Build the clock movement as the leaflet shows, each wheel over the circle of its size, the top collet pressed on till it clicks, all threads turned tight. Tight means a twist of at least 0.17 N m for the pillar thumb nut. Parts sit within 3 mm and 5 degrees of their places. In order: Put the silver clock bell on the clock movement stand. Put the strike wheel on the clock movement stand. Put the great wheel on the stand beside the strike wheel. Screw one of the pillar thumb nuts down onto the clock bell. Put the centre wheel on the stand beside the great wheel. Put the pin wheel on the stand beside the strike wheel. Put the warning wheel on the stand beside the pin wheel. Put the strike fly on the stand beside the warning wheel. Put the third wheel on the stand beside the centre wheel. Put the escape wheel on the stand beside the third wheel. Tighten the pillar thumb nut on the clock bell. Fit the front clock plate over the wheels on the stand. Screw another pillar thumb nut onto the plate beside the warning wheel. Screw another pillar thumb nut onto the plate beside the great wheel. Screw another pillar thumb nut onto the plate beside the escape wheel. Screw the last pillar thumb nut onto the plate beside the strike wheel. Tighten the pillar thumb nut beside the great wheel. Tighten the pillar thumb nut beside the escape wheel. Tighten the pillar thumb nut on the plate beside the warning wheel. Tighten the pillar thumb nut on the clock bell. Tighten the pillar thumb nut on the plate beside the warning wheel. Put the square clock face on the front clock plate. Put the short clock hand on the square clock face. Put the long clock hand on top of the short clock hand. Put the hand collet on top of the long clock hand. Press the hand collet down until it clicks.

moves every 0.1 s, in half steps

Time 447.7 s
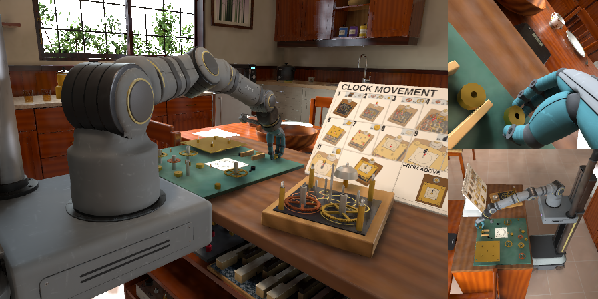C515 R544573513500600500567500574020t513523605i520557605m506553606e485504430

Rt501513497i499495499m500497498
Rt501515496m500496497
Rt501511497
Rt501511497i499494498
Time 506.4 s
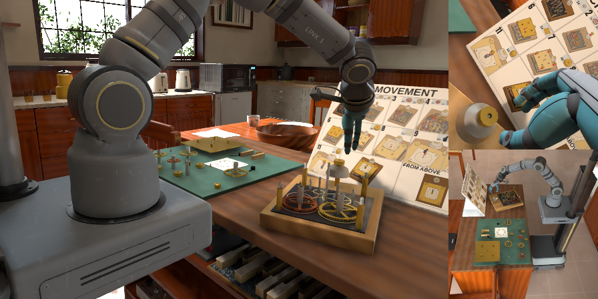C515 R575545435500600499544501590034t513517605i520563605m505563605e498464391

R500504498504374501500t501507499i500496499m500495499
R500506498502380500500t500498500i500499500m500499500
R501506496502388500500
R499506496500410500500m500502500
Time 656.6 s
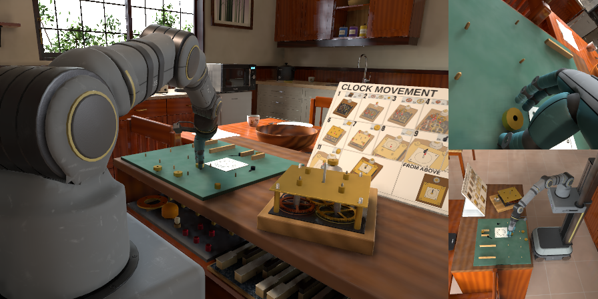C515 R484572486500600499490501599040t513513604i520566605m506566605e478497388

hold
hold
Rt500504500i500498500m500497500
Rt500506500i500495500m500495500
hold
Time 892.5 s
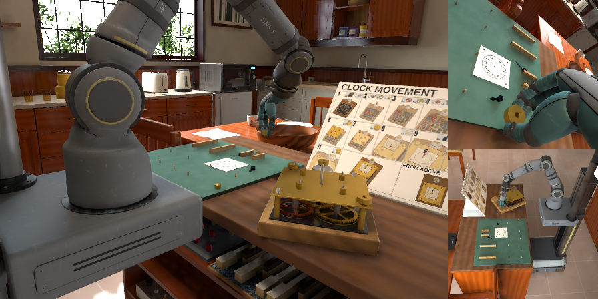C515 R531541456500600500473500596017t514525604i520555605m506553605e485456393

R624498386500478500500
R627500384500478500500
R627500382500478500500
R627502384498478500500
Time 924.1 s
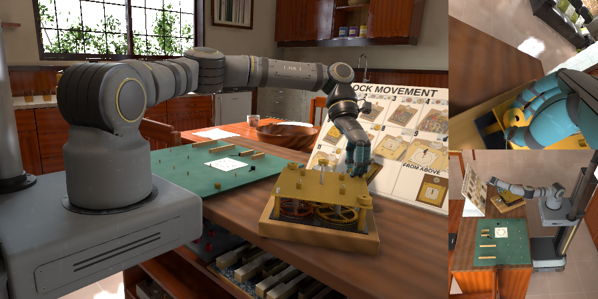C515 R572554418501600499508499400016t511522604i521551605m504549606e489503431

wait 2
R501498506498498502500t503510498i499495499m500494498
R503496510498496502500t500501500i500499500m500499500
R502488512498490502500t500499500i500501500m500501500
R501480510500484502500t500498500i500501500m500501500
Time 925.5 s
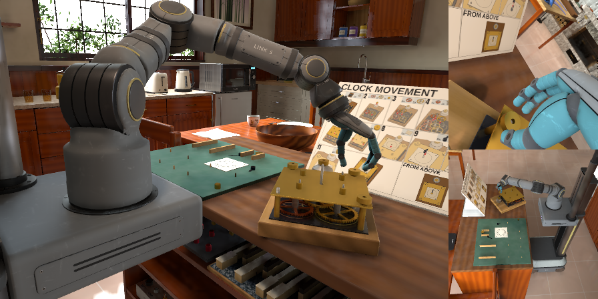C515 R572551419500600500592500461032t512517605i520561606m505562605e472481431

R499504496498370498500
R502496500496378497500e571378316
R504488503497384496500e570420324
R505482505499388494500e563456347
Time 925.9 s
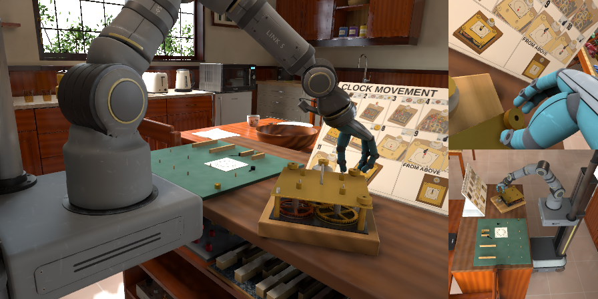C515 R571552419500600498596501526032t512517605i520561606m505562605e482460405

R506484503501388494500e560484371
R508486501503380496500
R508490501504372497500
R506496499504366499500
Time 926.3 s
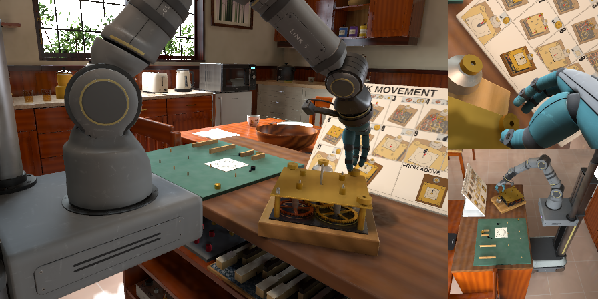C515 R572550420503600499561499579032t512517605i520561606m505562605e491459388

R504498499504364501500
R503500496502362502500
R503502496502364502500
R501508496502378502500
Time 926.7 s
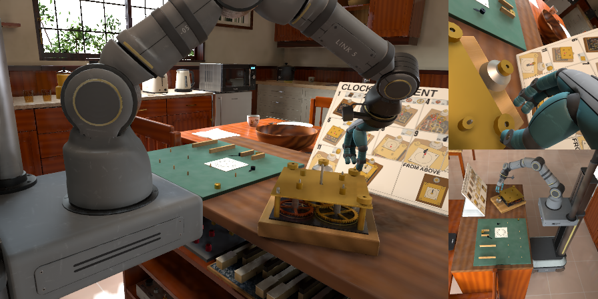C515 R572550420503600502499498600032t512517605i520561606m505562605e504470384

R499514496502396502500
R498520498500426502500
R498524498500454500500
R498518500500478500500
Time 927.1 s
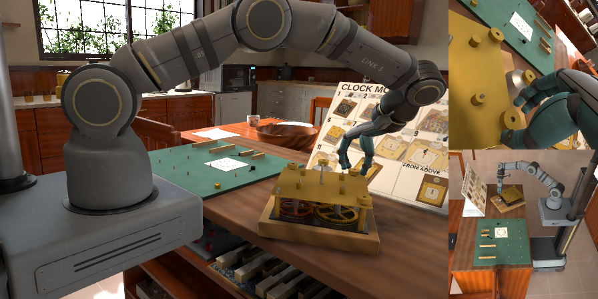C515 R572553419501600503452498588032t512517605i520561606m505562605e513483385

hold
R500504500
hold
hold
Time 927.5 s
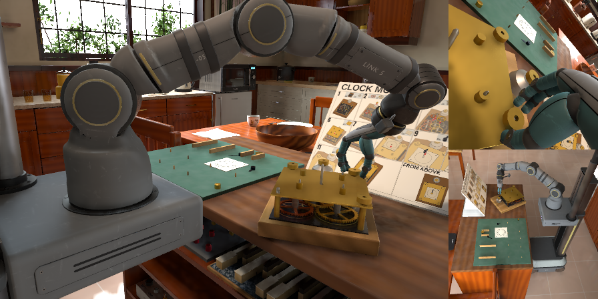C515 R572554419501600503450498587032t512517605i520561606m505562605e514485385

hold
Rt500505500i500494500m500496501
hold
R500500500500502500500t500505500i500494500m500495500
R500500500500506500500t500499500i500494500m500494500
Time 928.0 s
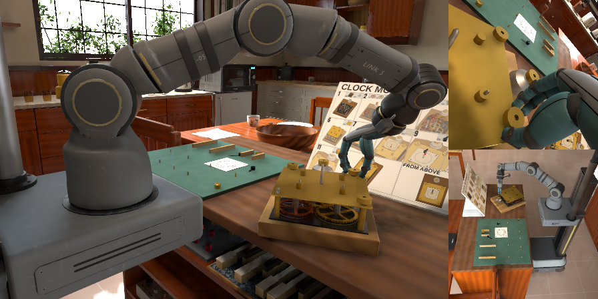C515 R572554419501600503450498587024t512520605i520555606m505557606e514485385

R500500500500524500500t500499500i500494500m500494500
R500500500500544500500m500495500
R500500500500570500500i500499500m500494500
R500500500500588500500i500500499m500494500
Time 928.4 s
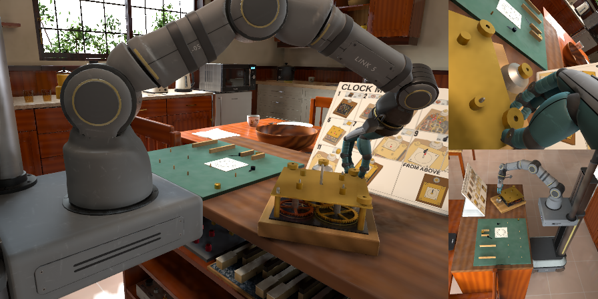C515 R572554420502600503468498595021t512519605i520552606m505552606e511479384

R500500500500600500500m500494500
R500500500500604500500m500494500e441426506
R500500498500604500500t502507499i499496499m500498498
R500500498500606500500t503514497i499493499m500496497
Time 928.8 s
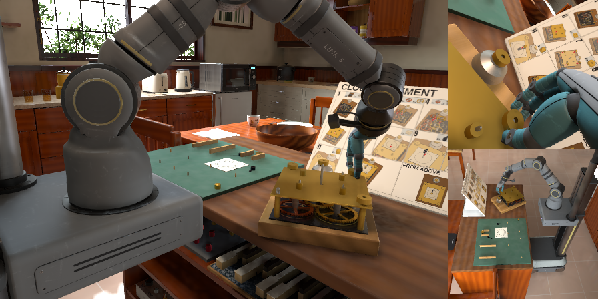C515 R573554420503600501528498596018t511518605i520551605m505548606e502467384

R498500498500606500500t503520495i498491498m499493495
R498500500500606500500t504519495
R498500500500606500500i499491497m499491496
R498500500500606502500i499491497
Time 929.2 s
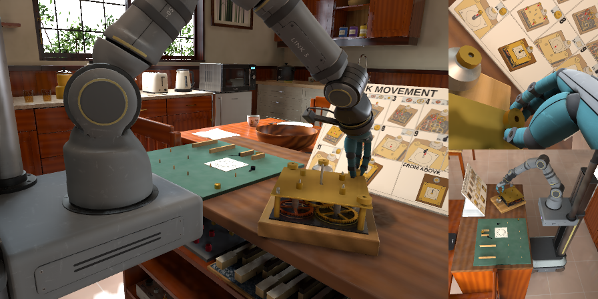C515 R573554419503600499577498564016t510521604i520550605m505548606e493460387

R498502502500604502500
R496502501500602500500
R496504503498602500500e428544664
R498502502498604500500
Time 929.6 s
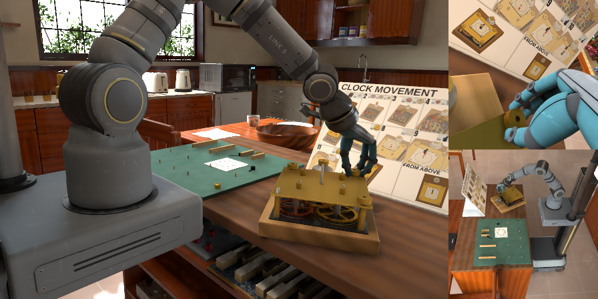C515 R572554419501600499599499514016t509522604i522550606m505550606e485461404

R500500502496606499500
R500498502496606497500
R499498506496588497500
R499498508496566497500t503517495
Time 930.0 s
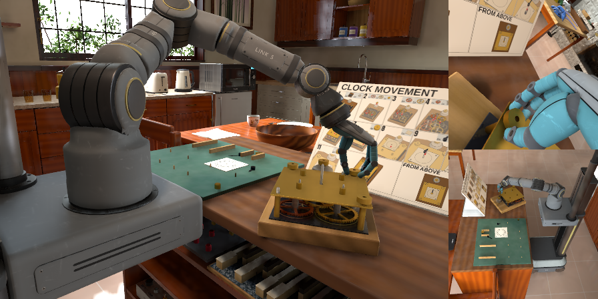C515 R572554418500600498592499461016t510522604i521550606m505549606e474479429

R499498506496548497500
R499498506498538500500
R499498506498536500500
R501498506500538502500
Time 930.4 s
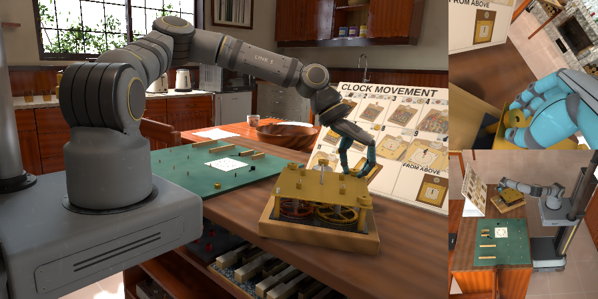C515 R572554418501600497581498441015t509522604i521550606m505549606e473488434

R501498506500554502500
R501498506500574502500
R499498506498592502500
R499498506498600500500
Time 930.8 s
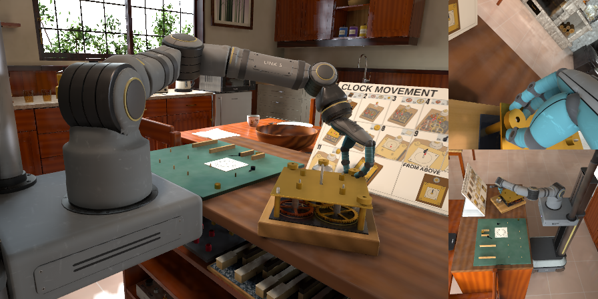C515 R572554418499600498552499415015t509522604i521550606m504550606e478496436

R499498506498596500500
R499498506498582500500
R499498506498556502500
R501498506500532502500
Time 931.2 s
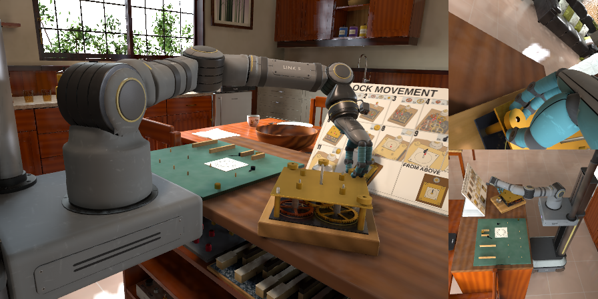C515 R572554418499600498512498401015t508522604i521550606m504550606e489503431

hold
R501498506
hold
hold
R502500500500500500500
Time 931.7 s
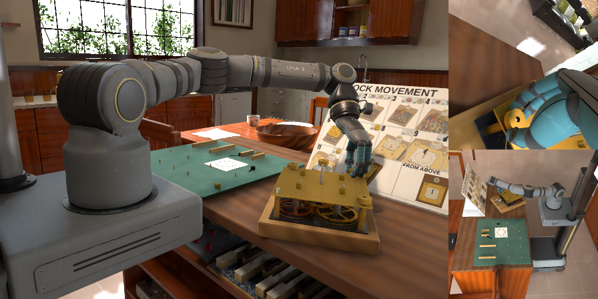C515 R572554418498600498508498400015t508522604i521550606m504550606e491503430

Ri498491497m500488494
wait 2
R501498506500498502500t504511498i499495498m500493497
R501496508500496502500t501503500i500499500m500498500
R501488508500492502500t500499500i500501500m500501500
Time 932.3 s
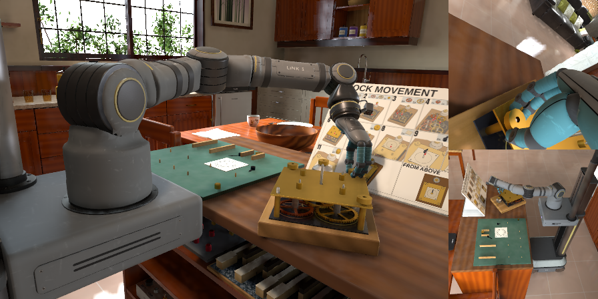C515 R572554418498600498508498400016t508521604i521550606m505550606e491503430

R501480508500482502500t500499500i500501500m500501500
R501476506500458500500t500498499i499501499m500501499
R501478504500430500500t500497500i499502500m500501499
R499486504500396500500t501493500i500509499m500507498
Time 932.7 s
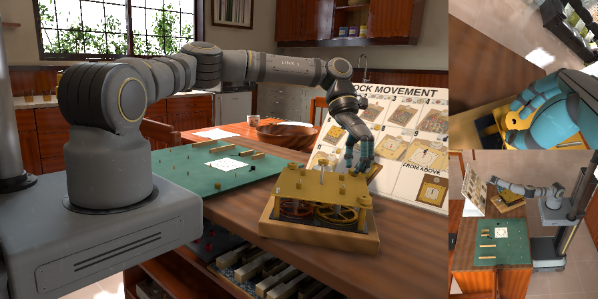C515 R572551419499600499525499403021t508520604i521553606m505553606e486499432

R500492502498372500500t503495501i500509500m500510499
R500498500498356500500t503498500m500508499e418396493
R500500498498350500500t503502500m501503500
R499504496496348501500
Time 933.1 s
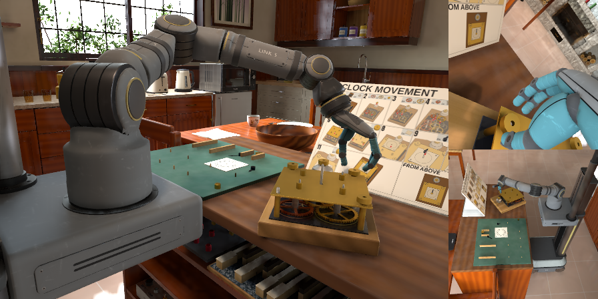C515 R572550419499600499583500445033t511516604i521561605m505562605e474485433

R499506496496350503500
R500500500496360501500
R501490504498370498500t501500500e573402314
R505482505501376494500e566444335
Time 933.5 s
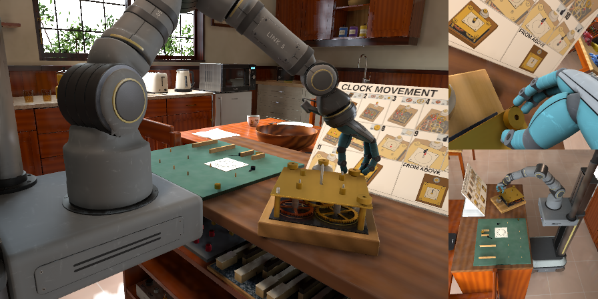C515 R572553419498600495598503519031t512518604i521561605m506561605e482462407

R506482503501370494500e565478361
R506486503503362494500
R506490501504354497500
R504494501506354499500
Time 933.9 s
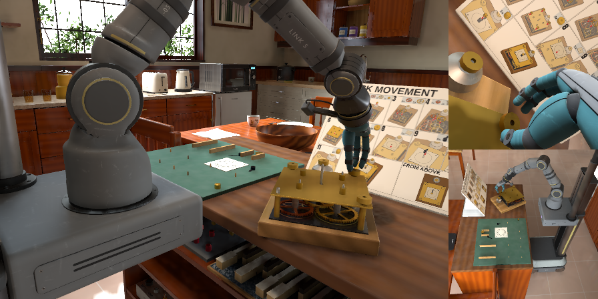C515 R572551420503600495561502579031t513518604i521561605m506561605e492460389

R503504496504366501500
R501512494504390503500
R499522494502424502500
R499524496502456502500
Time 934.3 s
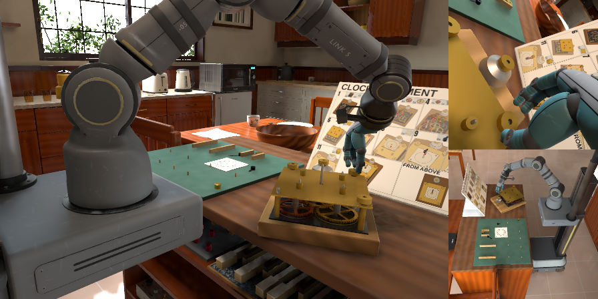C515 R572552419505600500501500600031t513518604i521561605m506561605e504469384

hold
R500510500500492500500
R500504500
hold
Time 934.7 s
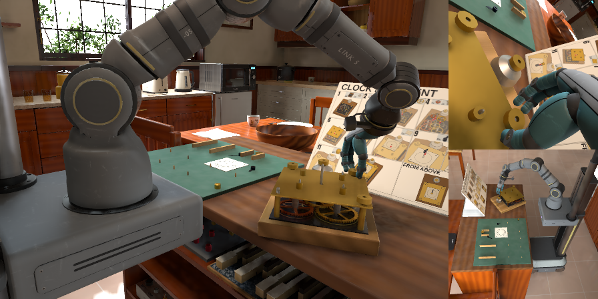C515 R572554419505600500492500600032t513518604i521561605m506561605e506472384

hold
Rt500503500i499495500m500496500
R500500500500502500500t500504501i499494500m500495500
Rm500495500
R500500500500506500500t500499500i500494500m500495500
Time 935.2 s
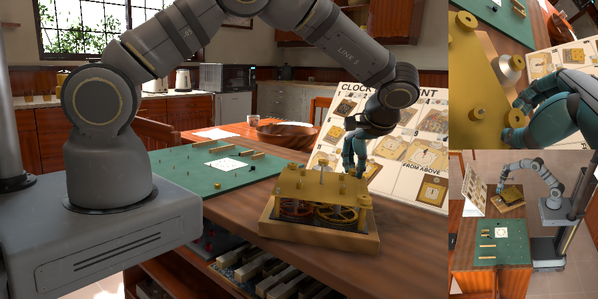C515 R572554419505600500493500600025t513519605i520556606m506557605e506472384

R502500500500524500500i500494500m500495500
R502500502500548500500i500494500m500494500
R502500502500574500500i500494500m500494500
R500500500500594500500i500499500m500494500
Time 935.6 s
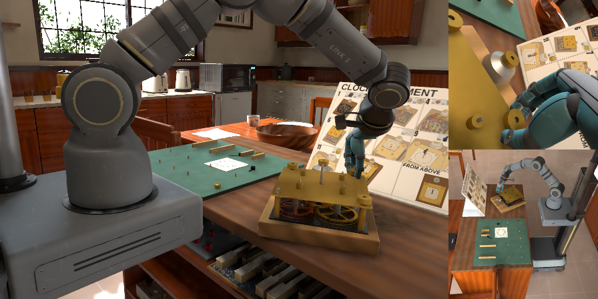C515 R572554420505600499513500599021t512517604i520551606m506551606e503468385

R502500498500606500500t500502500i500499499m500499499
R500500498500612500500t501508499i499496498m499497498
R500500498500614500500t501514498i499493498m499495497
R500502498500614500500t503518496i498491497m499492496
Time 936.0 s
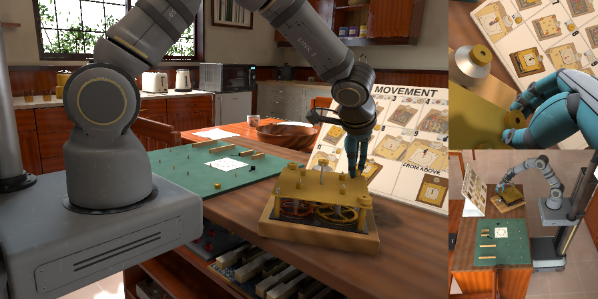C515 R572554419503600497566501575018t511520604i520550605m505550605e494461388

R500502500500612500500i498490497
R500502500500608500500t505516496i498488496m500490496
R502502500498598500500e434536645
R502500502498586498500t506515496
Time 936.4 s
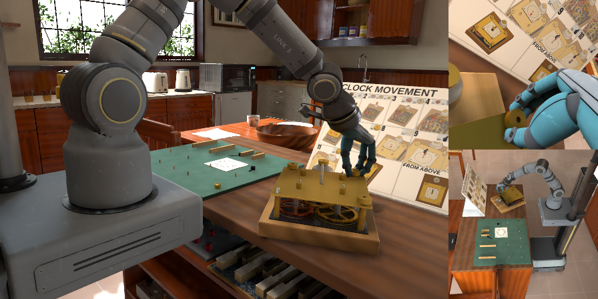C515 R573554419500600496597501526016t510521604i521550606m506550605e485461404

R502498502498560498500
R500498502
R500498502498514498500
Rt509516496
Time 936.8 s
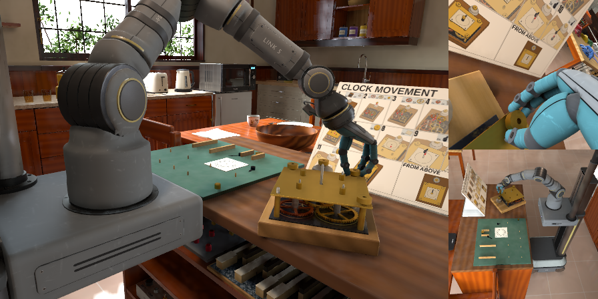C515 R573554419500600496600500500016t509521604i522549606m506550605e479467416

hold
hold
hold
R500500500498506502500t510520494i496487495m499488495
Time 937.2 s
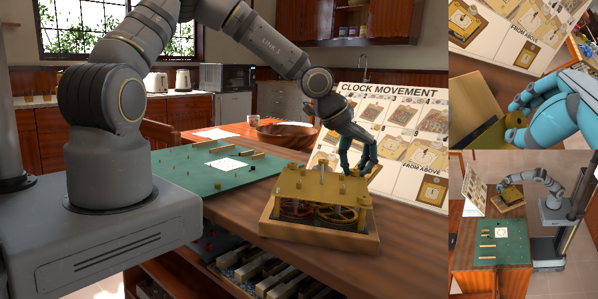C515 R573554419500600496600500499017t509521604i522549606m506551606e479467417

R500500500500514502500t511530488i495482492m498483491
R500500500500522502500t512532486i494481491m498482490
R500500500500530500500t512534485i494479490m497480490
R500498502498534500500m496481490
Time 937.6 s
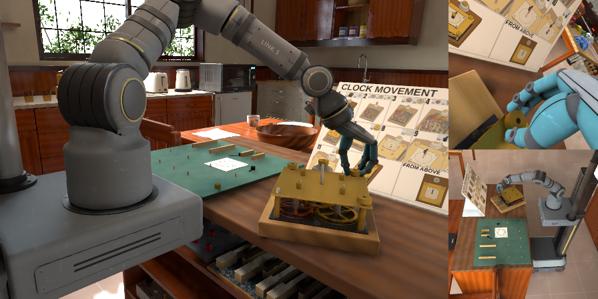C515 R573554419499600496600500490015t509521604i524548606m508550605e478470421

R499498504498534500500m496480490
R500498500498534500500
R500498498498534500500t513533485m500481490
R500500498500496500500
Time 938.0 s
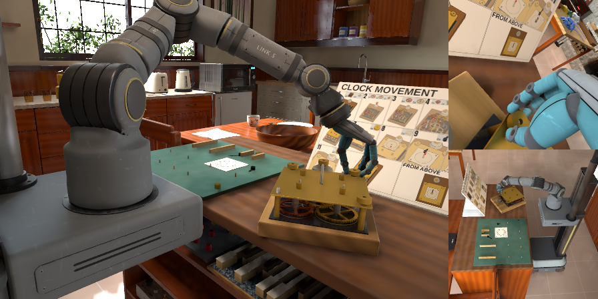C515 R573554420499600496596500473015t509522604i522548606m504552606e475477428

hold
hold
Rt514532485i493479489
hold
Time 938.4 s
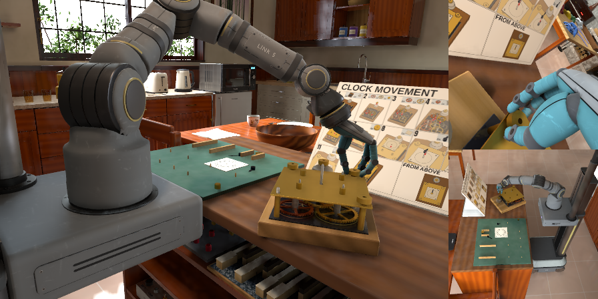C515 R572554419500600496598500480015t511522604i523548606m504551606e475474425

hold
R502500500500506502500
R502500500500510502500
R502500500498512500500i493478488m499480490
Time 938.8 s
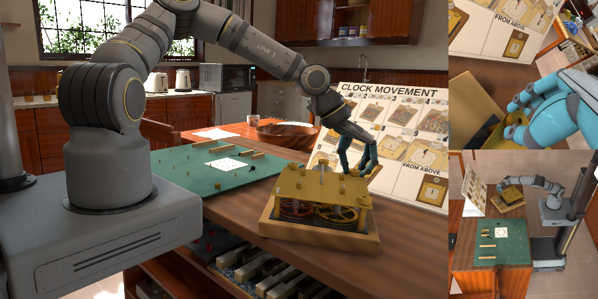C515 R572554419499600496598500478015t512522604i523548606m505551606e475475426

R502500500498512500500
R502498500498510500500
Rt504528487i495483491m498477488
Rt493516493i497487494m497482491
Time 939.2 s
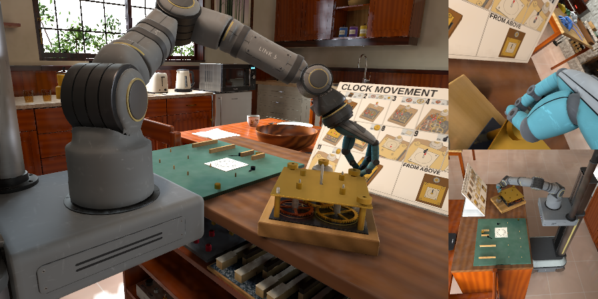C515 R574554420500600496596499473000t524539598i518542603m506547605e475477428

hold
Rt493515493i496486494m498483491
R490500499t494516491i495484493m498481490
Rt494517491i494483493
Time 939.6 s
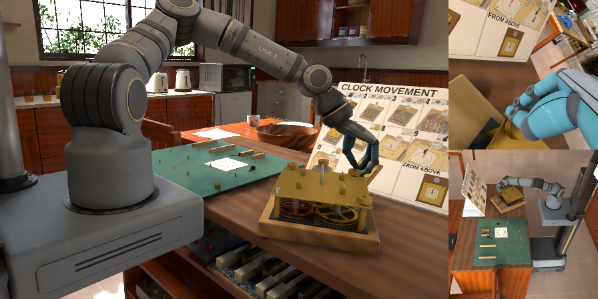C515 R574554419500600496596499473000t524539599i520543605m506547606e475477428

Rm497480489
R496498499500500500500i495482492
Rt494518490i494482491m498480489
Rt494519490
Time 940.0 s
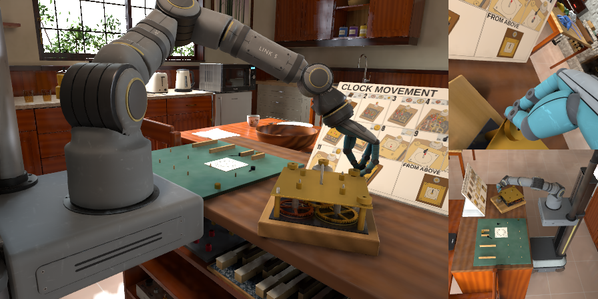C515 R574554419500600496596499473000t524539600i520542606m506546606e475478428

Ri494482491m497480489
Rt494520489
R498498500500500500500
Rt494520489m497480488
Ri493483491
